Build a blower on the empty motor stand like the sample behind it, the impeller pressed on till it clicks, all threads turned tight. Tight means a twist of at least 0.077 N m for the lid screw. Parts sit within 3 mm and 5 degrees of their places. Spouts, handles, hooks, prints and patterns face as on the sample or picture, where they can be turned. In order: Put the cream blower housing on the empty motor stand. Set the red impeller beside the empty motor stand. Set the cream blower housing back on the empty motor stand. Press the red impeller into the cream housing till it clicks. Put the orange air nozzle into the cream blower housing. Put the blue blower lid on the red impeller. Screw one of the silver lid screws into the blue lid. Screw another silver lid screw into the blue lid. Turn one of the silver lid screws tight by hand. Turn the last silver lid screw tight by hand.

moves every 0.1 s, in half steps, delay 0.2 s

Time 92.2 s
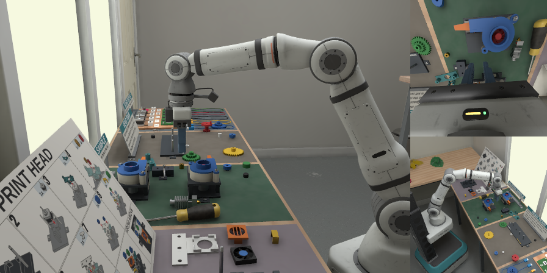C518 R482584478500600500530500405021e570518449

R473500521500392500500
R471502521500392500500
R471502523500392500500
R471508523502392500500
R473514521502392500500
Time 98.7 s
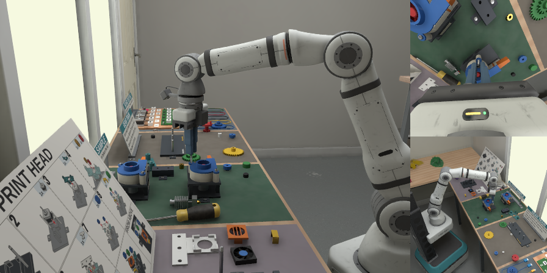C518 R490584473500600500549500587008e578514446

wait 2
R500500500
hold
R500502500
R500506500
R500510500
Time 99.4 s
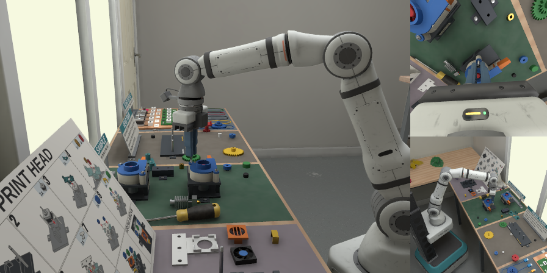C518 R490586473500600500549500587008e578514446

R502516500
R502518500
R500518500
R500516500500504502500
R500512500500530502500
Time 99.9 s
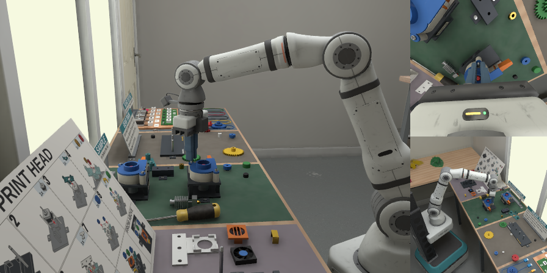C518 R490589473500600500549500587008e577514446

R502504500500562500500
R500500500500594500500
R500500500500612502500
R500500500500622502500
R500500500500626502500
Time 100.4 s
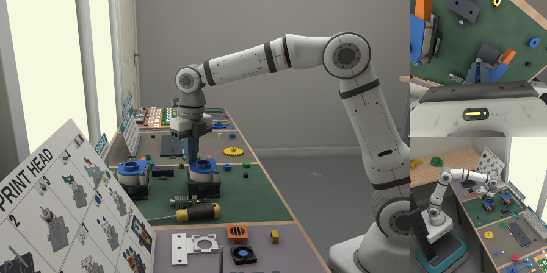C518 R490591473500600500589500545008e577514446

R500500500500626502500
R500500500500626502500
R500500500500626502500
R500500500500626502500
R500500500500626502500
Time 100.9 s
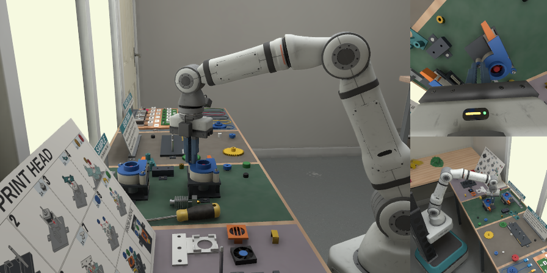C518 R490591473501600500580499441008e577514446

R500500500501626504500
R500500500503626504500
R500500500502626502500
R500500500500626502500
R500502500500626502500
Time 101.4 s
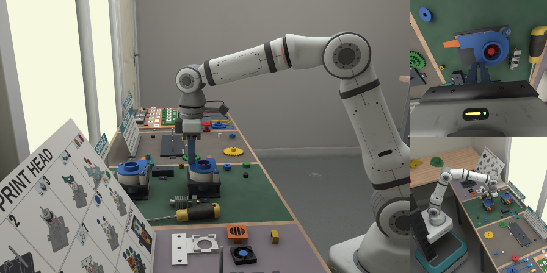C518 R490591473500600500483500401008e578514446

R500502500500626502500
R500502500500626502500
R500502500500626502500
R500502500500626502500
R500502500498626502500
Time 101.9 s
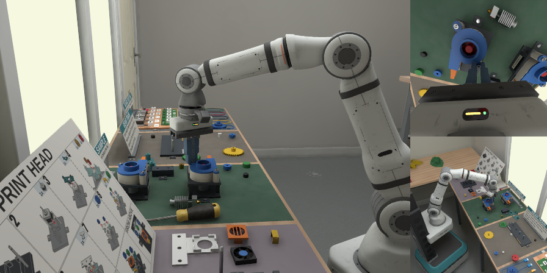C518 R490591473500600501404500471008e577514446

R500502500498626502500
R500502500501626504500
R500502500500626502500
R500500500500626502500
R500500500500624502500
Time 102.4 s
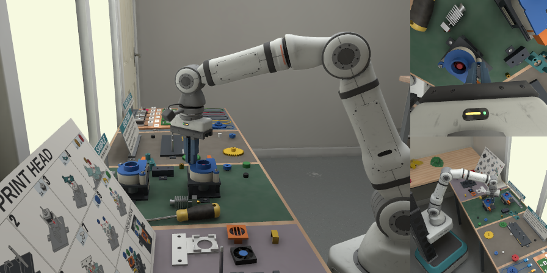C518 R490591473500600500431500573008e577514446

R500500500500608502500
R500498500500586502500
R500498500500550502500
hold
hold
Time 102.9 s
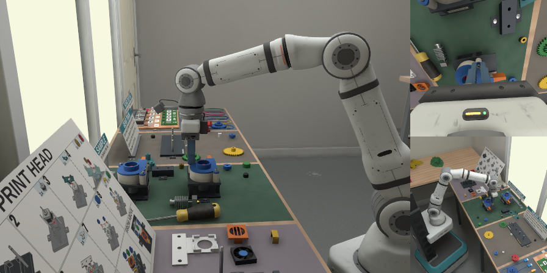C518 R490591473500600500507500600008e577514446

hold
R500498500500470500510
R500498500500436500508
R500498500500406500500
R500498500500388500500
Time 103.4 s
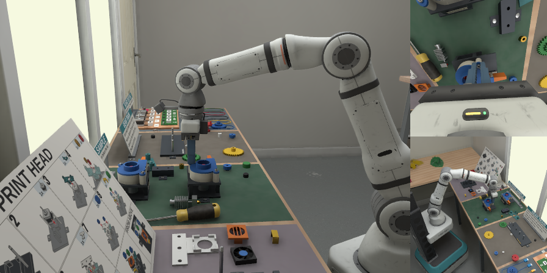C518 R490591473500600500488500599011e577514446

R500500500500376498500
R500500500500374498500
R500500500500374498500
R500500500500374500500
R500500500500374500500
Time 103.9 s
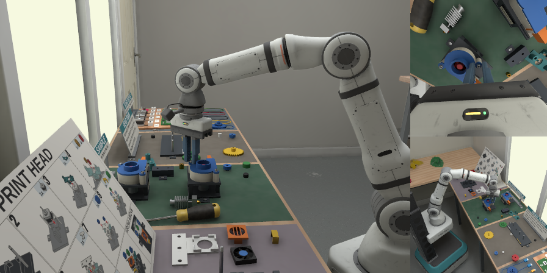C518 R490591473500600500408500539016e577514446

R500498500500374500500
R500498500500374498500
R500498500502374498500
R500500500502374500500
R500500500500374500500
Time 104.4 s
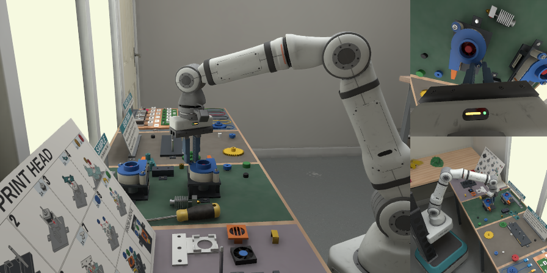C518 R490591473500600500424500435016e577514446

R500500500500374498500
R500500500500374498500
R500500500500374498500
R502500500500374500500
R500500500500374500500
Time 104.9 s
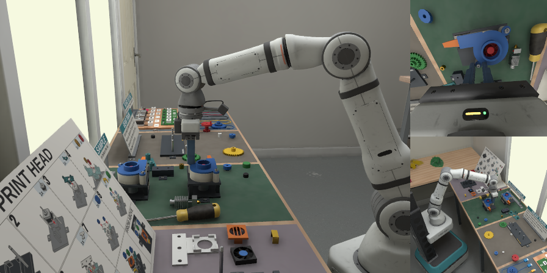C518 R490591473500600500524500403016e577514446

R500498500500374500500
R500500500502374498500
R500500500502374498500
R500500500500374500500
R500500500500374500500
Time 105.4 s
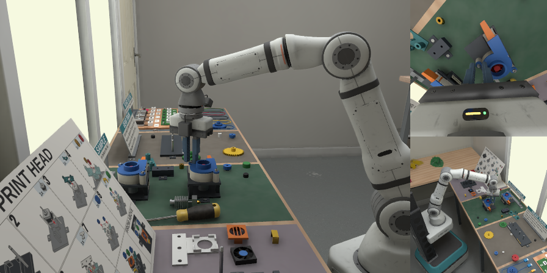C518 R490591473500600500598500478016e577514446

R500500500500374500500
R500498500500378498500
R500500502500392498500
R500500500500414500484
R500500500500450500500
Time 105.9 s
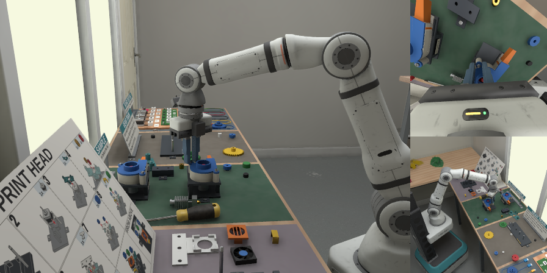C518 R490591473500600500567500574016e577514446

hold
hold
R500500500500506500500
R500500500500530502500
R500500500500562502500
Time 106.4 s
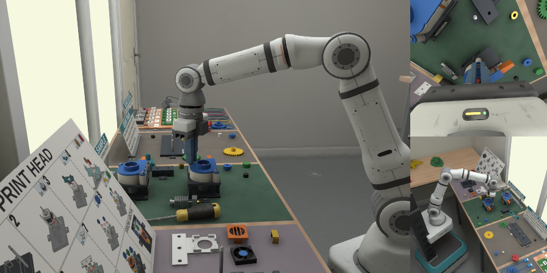C518 R490591473500600500550500587008e577514446

R500500500500594500500
R500500500500614500500
R500500498500622500500
R500500498500626502500
R500500498500626502500
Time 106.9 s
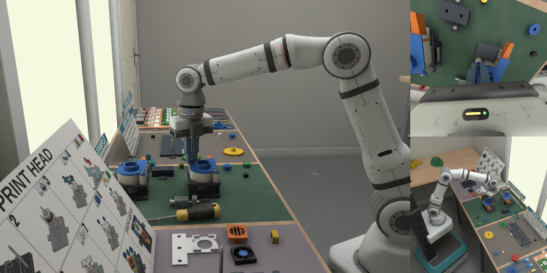C518 R490591473500600500597500524008e577514446

R500500498500626502500
R500500498500626502500
R500500498498626502500
R500500498498626502500
R500500498498626502500
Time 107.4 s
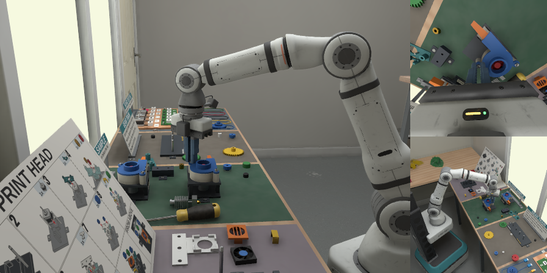C518 R490591473500600500565500424008e578514446

R498500498500626502500
R498500500500626502500
R498500500500626502500
R498500500500626502500
R498500500500626502500
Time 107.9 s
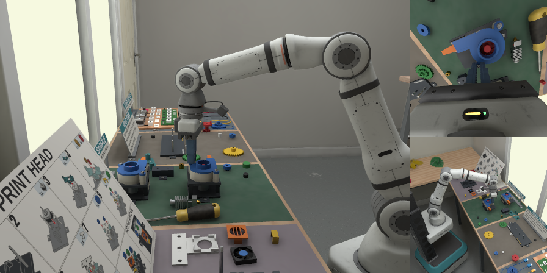C518 R490591473500600500461500408008e577514446

R498500500500626502500
R498500500500626502500
R500500500500626502500
R500500500501626504500
R500500500501626504500
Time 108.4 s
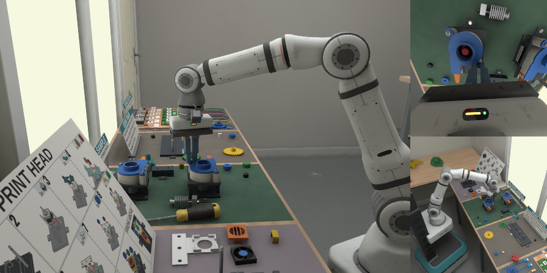C518 R490591473501600500400501494008e577515446

R500500500500626502500
R500500500500626502500
R500500500500626502500
R500500500500624502500
R500500500500608502500
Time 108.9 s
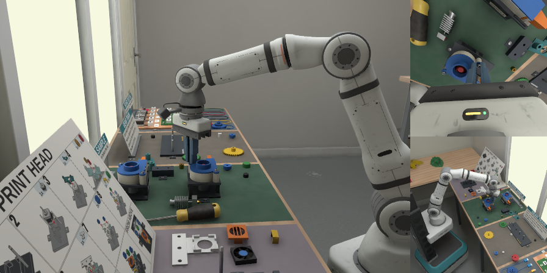C518 R490591473500600500450500586008e577514446

R500500500500586502500
R500500500500550500500
R500500500500520500500
hold
hold
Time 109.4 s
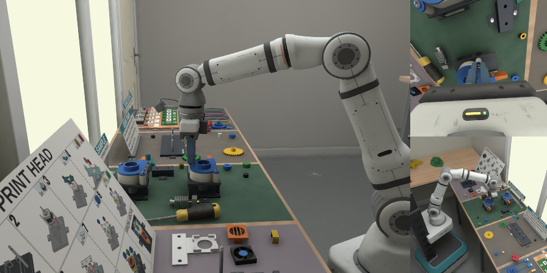C518 R490591473500600500509500600008e577514446

R500500500500468500510
R500500500500436500508
R500500500500404500500
R500500500500386500500
R500502500502376498500
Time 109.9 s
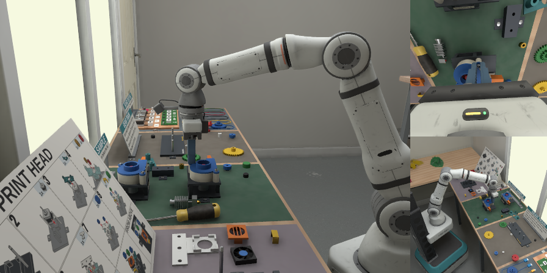C518 R490591473500600500471500596016e578514446

R500500500502374498500
R500500500500374498500
R500500500500374500500
R500500500500374500500
R500498500500374498500
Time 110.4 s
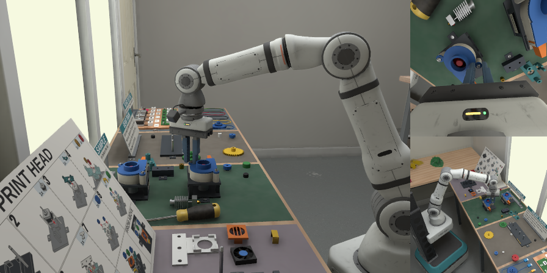C518 R490591473500600500402500518016e577514446

R500500500500374498500
R500500500500374498500
R502500500500374500500
R500500500500374500500
R500498500500374498500
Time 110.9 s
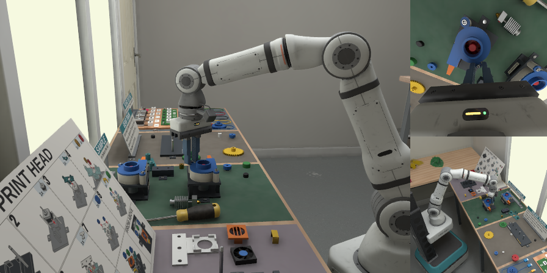C518 R490591473500600500440500420016e577514446

R500498500502374498500
R500500500500372500500
R500500500500372500500
R500500500500374498500
R500500500502374498500
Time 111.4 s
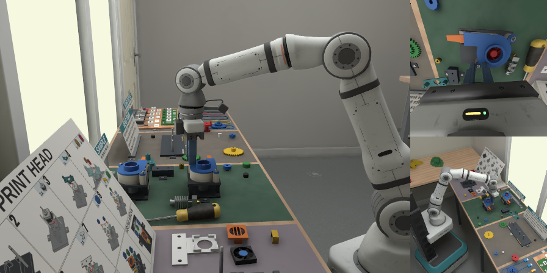C518 R490591473500600500545500411016e578514446

R500500500500374500500
R500500500500374500500
R500500500500374500500
R500498500500374500500
R500498500500374498500
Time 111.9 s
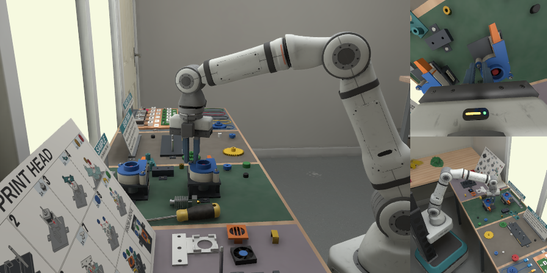C518 R490591473500600500600500500016e577514446

R500500500502376498500
R500502500502392500500
R502500500500414500484
R500498500500450500500
hold
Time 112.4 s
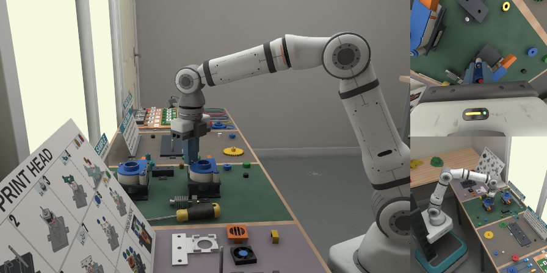C518 R490591473500600500556500583016e577514446

R500500500
R500500500498506500500
R500500500498532500500
R500500500500562500500
R500500500500594502500
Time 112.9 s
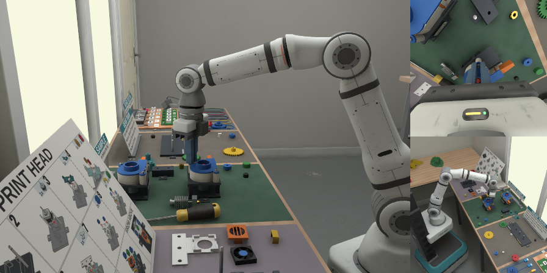C518 R490591473500600500555500583008e577514446

R500500500500614502500
R500500500500624502500
R500500500500626502500
R500500500500626502500
R500500500500626502500
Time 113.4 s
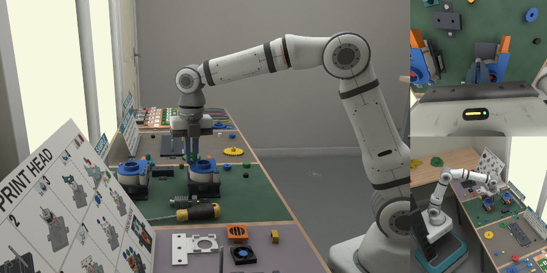C518 R490591473500600500600500502008e577514446

R500500500500626502500
R500500500500626502500
R500500500501626504500
R500500500501626504500
R500500500500626502500
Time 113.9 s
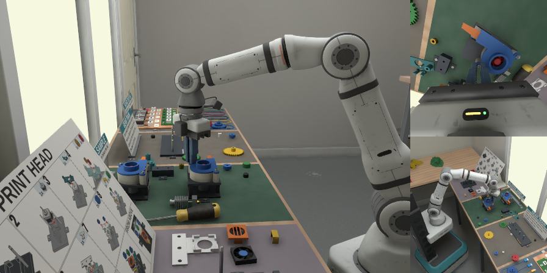C518 R490591473501600500547499412008e577514446

R500500500500626500500
R500500500500626502500
R500500500500626502500
R500500500500626502500
R500500500500626500500
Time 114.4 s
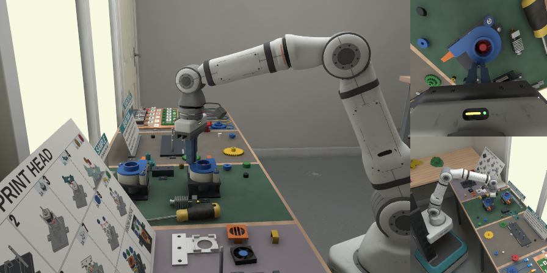C518 R490591473500600500442500419008e577514446

R500500500500626502500
R500500500500626502500
R500500500500626502500
R500500500500626502500
R500500500500626502500
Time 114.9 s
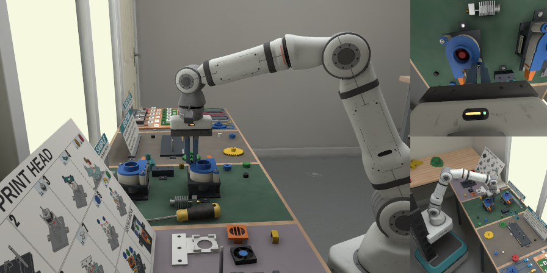C518 R490591473500600500401500515008e577514446

R500500500500626502500
R500500500500626502500
R500500500501624504500
R500500500501608504500
R500500500502586502500
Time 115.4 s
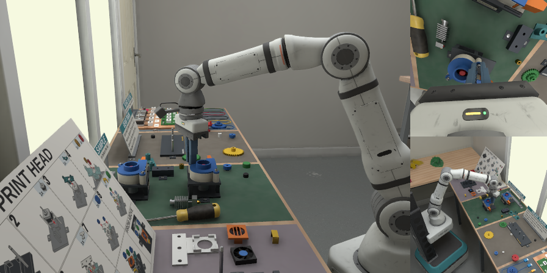C518 R490591473501600499469501595008e577514446

R500500500502550500500
hold
hold
hold
R500500500500470500510
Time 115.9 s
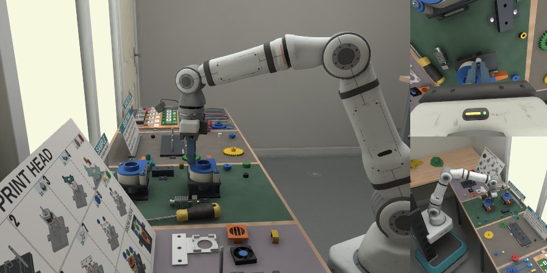C518 R490591473500600500509500600008e577514446

R500500500500436500508
R500500500502404500500
R500500500502386500500
R500500500500376500500
R500500500500374498500
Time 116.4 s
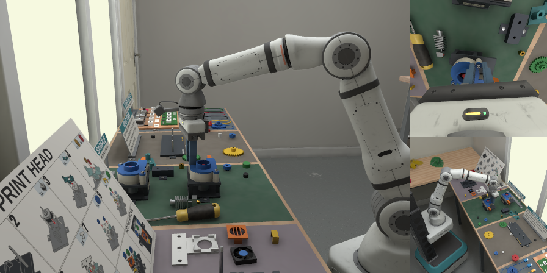C518 R490592473500600500451500587016e578514446

R500498500500374498500
R500498500500374498500
R500500500500374500500
R500500500500374500500
R500500500500374500500
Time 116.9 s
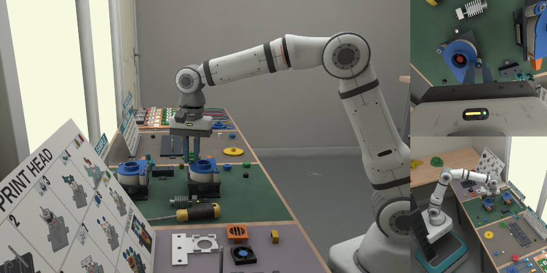C518 R490591473500600500400500496016e577514446

R500498500500374498500
R500500500502374498500
R500500500502374500500
R500500500500374500500
R500498500500374498500
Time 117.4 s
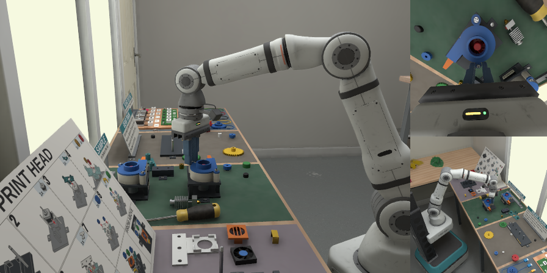C518 R490592473500600500449500414016e577514446

R500500500500374498500
R500500500500374498500
R500500500500374500500
R500500500500374500500
R500500500500374500500
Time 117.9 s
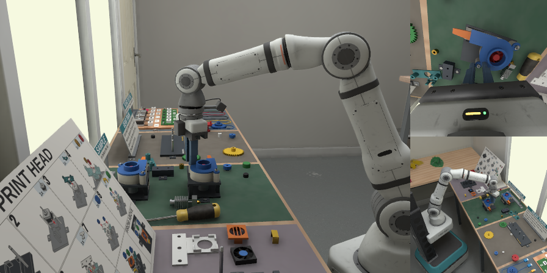C518 R490591473500600500563500423016e577514446

R500498500502374500500
R500500500502374500500
R502500500500374498500
R500500500500374498500
R500500500500378500500
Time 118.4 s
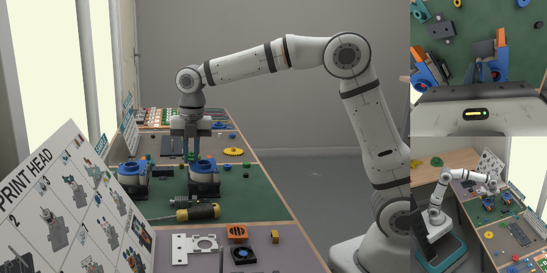C518 R490591473500600500598500522016e577514446

R500498500500394500500
R500498502500416500484
R500500500500450500500
R500500500500480500500
hold
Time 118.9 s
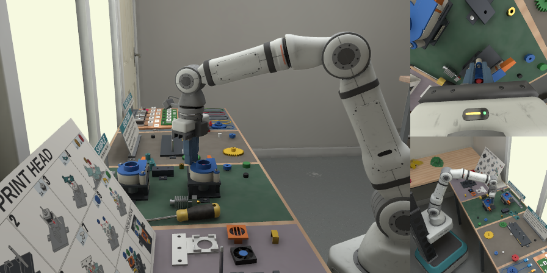C518 R490591473500600500550500586009e578514446

R500500498500506500500
R500500498500532500500
R500500498500562500500
R500500498500594500500
R500500498500614500500
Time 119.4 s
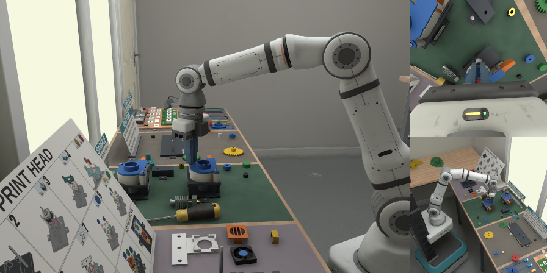C518 R490591473500600500566500575008e578514446

R500500498500626500500
R500500498500628502500
R500500498500628502500
R500500498500628502500
R500500498498628502500
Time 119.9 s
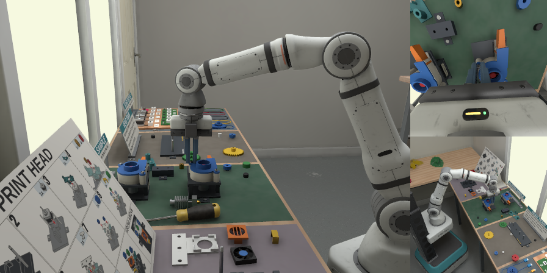C518 R490591473500600500598500480008e577514446

R500500498498628502500
R500500498500628502500
R498500498500628502500
R498500498500628502500
R498500498500628502500
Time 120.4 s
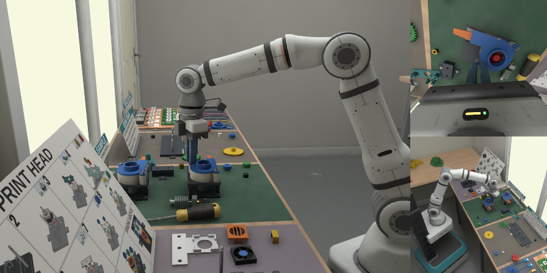C518 R490591473500600500525500403008e577514446

R498500500500628502500
R498500500500626502500
R498502500500626502500
R498502500500626502500
R498502500500628502500
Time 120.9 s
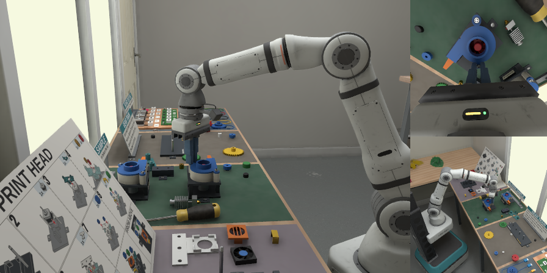C518 R490591473500600500424500434008e577514446

R498502500500628502500
R500502500500626502500
R500502500500626502500
R500502500500628502500
R500502500500624502500
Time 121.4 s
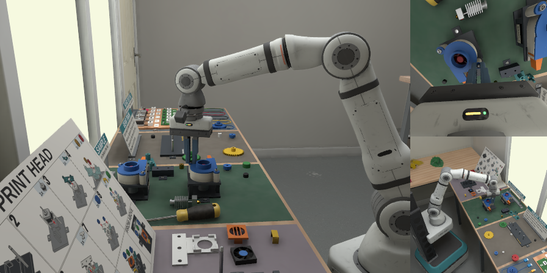C518 R490591473500600500408500539008e577514446

R500502500502608502500
R500502500502586500500
R500502500500552500500
hold
R500502500500506500500
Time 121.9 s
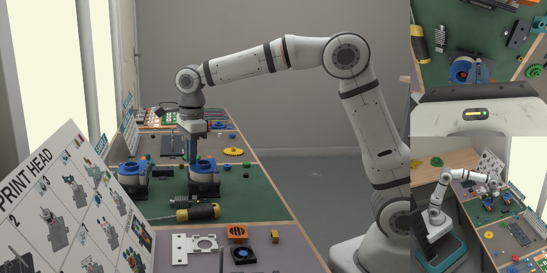C518 R490591473500600500465500594008e577514446

hold
hold
R500502500500548500500
R500502500500586502500
R500502500500574502500
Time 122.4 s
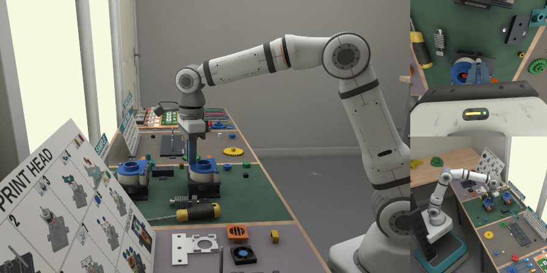C518 R490591473500600500477500597008e577514446

hold
hold
hold
R500504500500500500510
R500502500500500500508
hold
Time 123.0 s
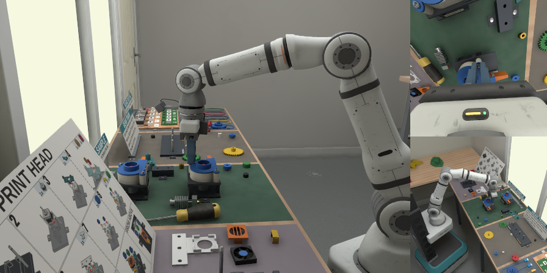C518 R490591473500600500509500600008e578514446

R500502498
hold
hold
hold
R500496500500484498500
R500492500500462498500
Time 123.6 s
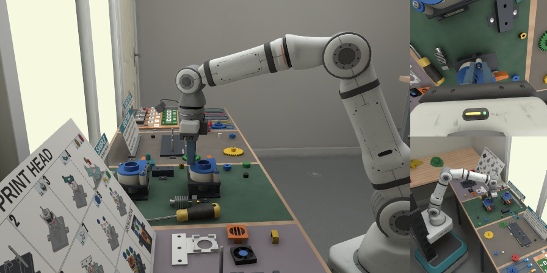C518 R490592473500600500509500600016e578514446

R500484500500434500500
R502478500500410500500
R504476497500394500500
R505478495500386498500
R509480492500384498500
